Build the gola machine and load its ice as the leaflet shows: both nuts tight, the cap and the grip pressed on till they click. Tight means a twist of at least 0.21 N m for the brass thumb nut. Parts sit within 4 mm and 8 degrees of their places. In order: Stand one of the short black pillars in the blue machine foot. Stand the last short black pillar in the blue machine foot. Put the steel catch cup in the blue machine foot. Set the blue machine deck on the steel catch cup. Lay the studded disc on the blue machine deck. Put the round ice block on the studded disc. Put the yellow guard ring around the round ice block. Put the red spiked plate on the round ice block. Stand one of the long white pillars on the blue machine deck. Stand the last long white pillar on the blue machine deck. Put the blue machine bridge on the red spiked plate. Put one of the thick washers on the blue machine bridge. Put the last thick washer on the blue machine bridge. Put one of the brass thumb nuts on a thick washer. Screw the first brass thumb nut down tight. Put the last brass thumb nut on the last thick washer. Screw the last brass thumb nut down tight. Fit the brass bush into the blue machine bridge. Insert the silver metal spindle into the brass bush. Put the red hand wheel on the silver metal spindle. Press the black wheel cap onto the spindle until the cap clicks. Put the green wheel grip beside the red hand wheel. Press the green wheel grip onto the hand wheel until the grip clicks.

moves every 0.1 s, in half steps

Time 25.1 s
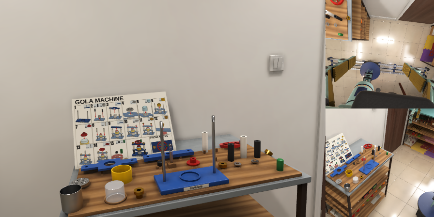C510 R690508443500600500598500522176e688354347

hold
B500502501
B500508502
B500516504
B499525507
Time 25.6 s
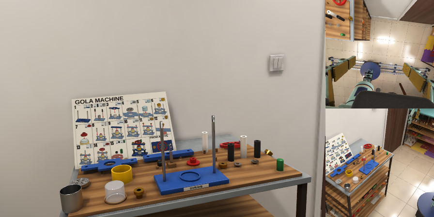C510 R685508442500600500597500522176e685354346

B499533509
B500540511
B500546513
B500552515
B500557516
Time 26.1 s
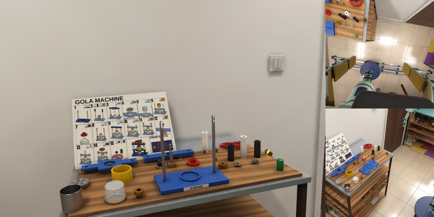C510 R652508436500600500596500527176e660354341

B501561517
B503564518
B503566519
B504566519
B505566519
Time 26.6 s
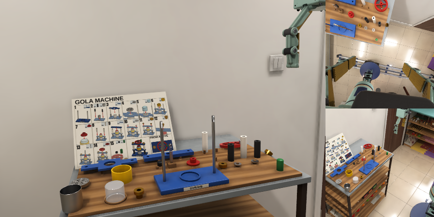C510 R607507426500600500594500534176e621354332

B506566518
B507564518
B507560517
B507556516
B507551515
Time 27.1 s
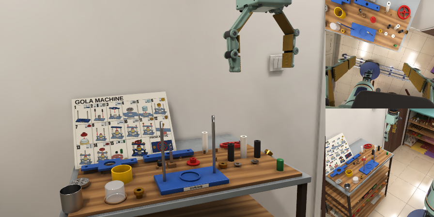C510 R564508416501600500592499540176e583354323

B507545514
B507539512
B506532509
B505525507
B503517505
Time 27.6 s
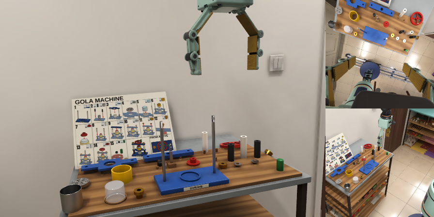C510 R540508411501600500590499543176e561354317

B501509502
hold
hold
hold
hold
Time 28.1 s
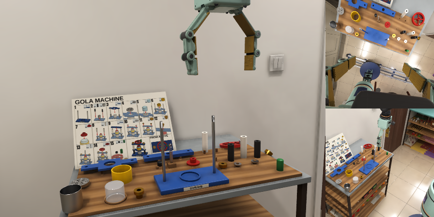C510 R539508410500600500590500543176e559354317

hold
hold
R503510511500500500460
R509522525500496500460
R516542550500486500460
R522558569500476500460
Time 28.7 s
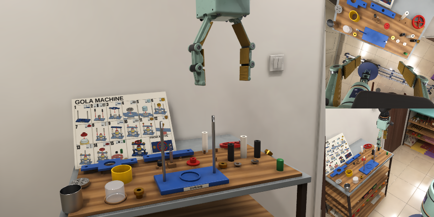C510 R541514418500600500587500550140e559357323

R527570583500466500460
R529576589502460501460
R531576590504456500460
R532578592504456500460
R531578594504456500460
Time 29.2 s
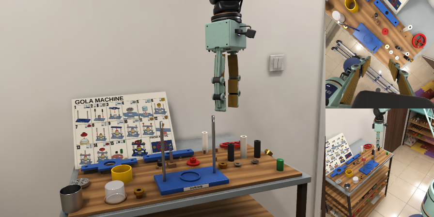C510 R548532439500600497565502576075e560374350

R530578591507456499469
R528576591507456499500
R529574589507458499500
R527572581507462499500
R520566563507470499500
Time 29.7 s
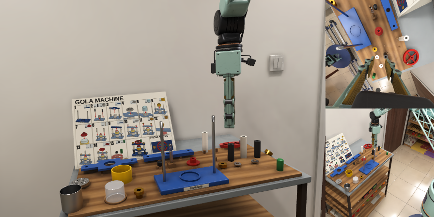C510 R557554464500600497528503596044e564395372

R514556544507480499500
R510550528507488499500
R504534514
R500522504
R499508502503500499500
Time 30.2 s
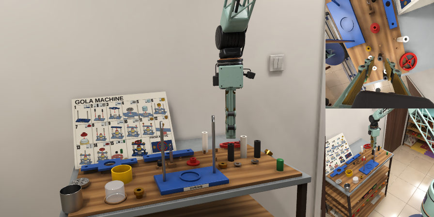C510 R559564469500600499521501598044e565403380

hold
hold
hold
hold
hold
R500512500
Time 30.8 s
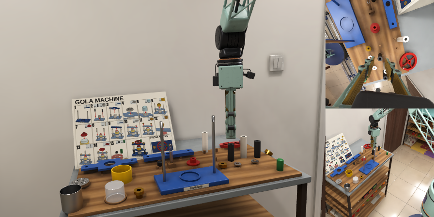C510 R559564469500600500520500598044e565403379

R500528500
R502546501
R502554501
R500552500
R500542500
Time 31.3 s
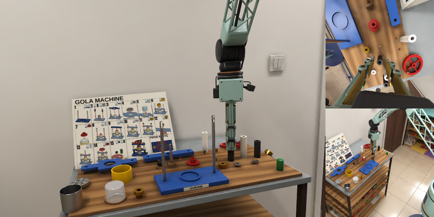C510 R559577469500600499520501598044e564410384

R500528500
R500516500
R500506500
hold
hold
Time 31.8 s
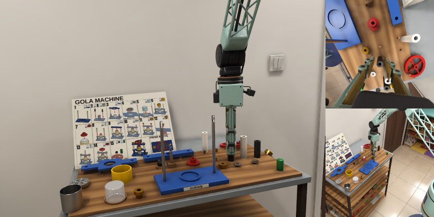C510 R559580469500600500520500598044e564412386

R500500500500500500471
hold
hold
hold
hold
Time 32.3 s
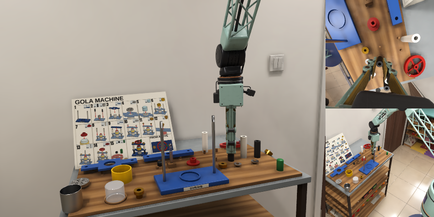C510 R559580469500600500520500598023e564412386

hold
hold
R500500500500500500490
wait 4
R500484500
R500464500
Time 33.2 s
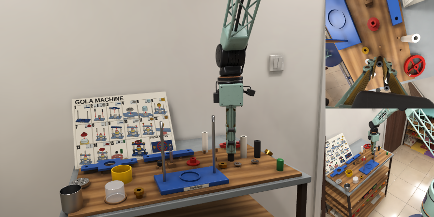C510 R559579469500600500520500598023e564412385

R500434500500502500500
R500414500500504500500
R499406497
R499410497497504501500
R495422497497504501500
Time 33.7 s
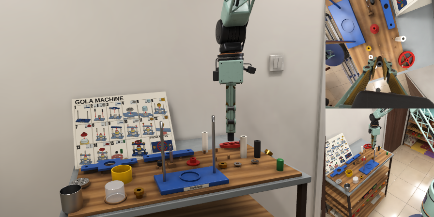C510 R559557469500600501523499597023e565399376

R493428492497504501500
R488432484498504499500
R484436480498504499500
R478442474498504499500
R475446470
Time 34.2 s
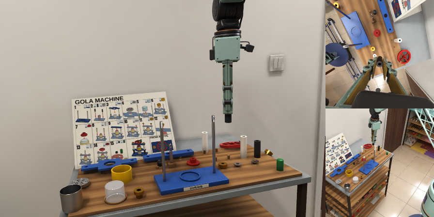C510 R556541465500600501527499596023e563388366

R471452461497504501500
R464456453497504501500
R456458444497504501500
R447458435496504500500
R444460431496506500500
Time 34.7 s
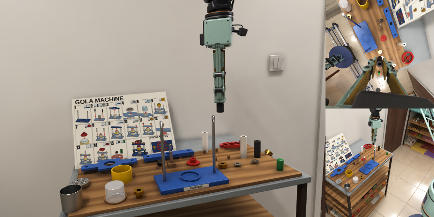C510 R544527451500600501530499595023e558377353

R447464435
R454474443497502501500
R463484455497502501500
R475502470
R487516486
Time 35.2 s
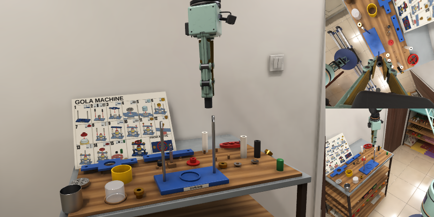C510 R533521437501600501533498594023e553369342

R496524495496500503500
R498520499
R500510500
hold
hold
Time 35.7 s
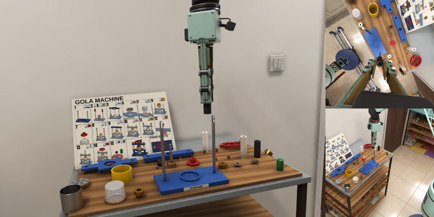C510 R532525437500600500533500594023e553371344

hold
hold
R501500498
R505502498
R510502499
R510500499
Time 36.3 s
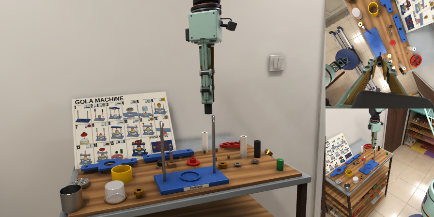C510 R533526436500600500533500594023e553371344

R510500499
R512502500
R512504500
R509504500
R505506498
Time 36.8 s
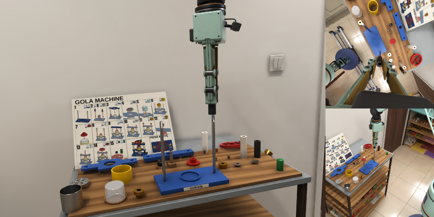C510 R536526436500600500533500594023e554370344

R503508499
R503508499
R500510500
R500508500
hold
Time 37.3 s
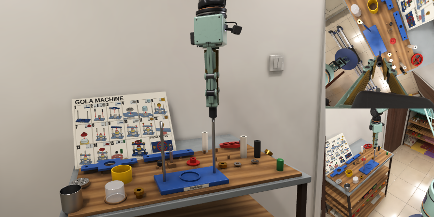C510 R536529436500600500533500594023e554371345

hold
hold
hold
R500516500
R500534500
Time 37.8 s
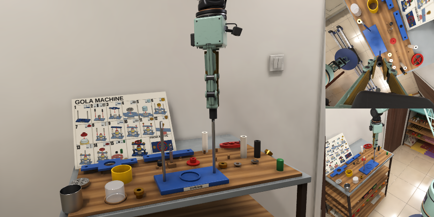C510 R536531436500600500533500594023e554372346

R500558500
R500572500
R499582502
R500584500
R500584500
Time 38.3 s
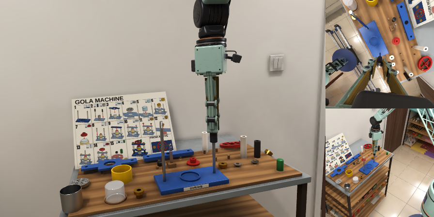C510 R536551436500600499533501594023e552380356

R500584500
R500582500
R501578498
R501568498
R500554500
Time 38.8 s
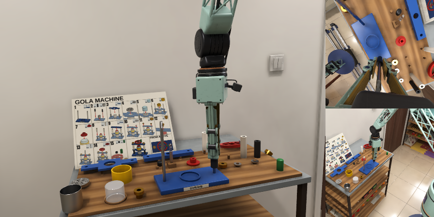C510 R536571436500600499533501594023e550391367

R500536500
R500520500
R500508500
R500502500
hold
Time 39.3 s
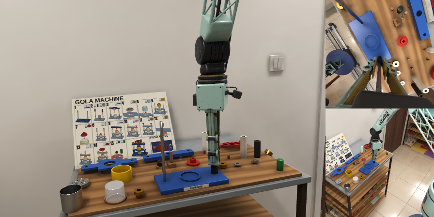C510 R536576436500600500533500594023e550395370

hold
R500502500500500500513
hold
hold
hold
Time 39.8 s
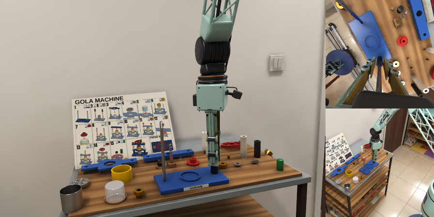C510 R536576436500600500533500594036e550395370

hold
hold
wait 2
R500484500
R500464500500500500508
R500430500
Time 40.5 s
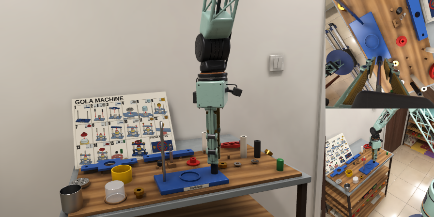C510 R536573436500600500533500594036e550392368

R500406500
R500386500500502500500
R500382500498504499500
R499392502
R501404503498504499500
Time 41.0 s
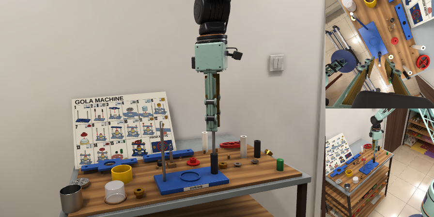C510 R536544436500600501535499594044e553377353

R504422505
R510434508497502501500
R517452514497502501500
R523466520
R530484525498502499500
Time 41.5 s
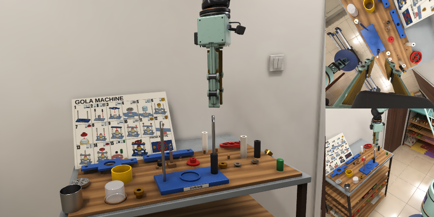C510 R540528439500600501537499593044e556371346

R537500529498502499500
R544520536498504499500
R551536539
R562554550500504500500
R571566554503504499500
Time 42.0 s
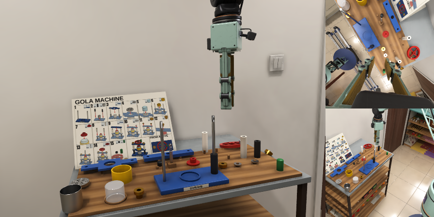C510 R553534449500600499540501592044e562379356

R577574560503504499500
R576576562503506499500
R577576563
R577576560505504498500
R571568554505504498500
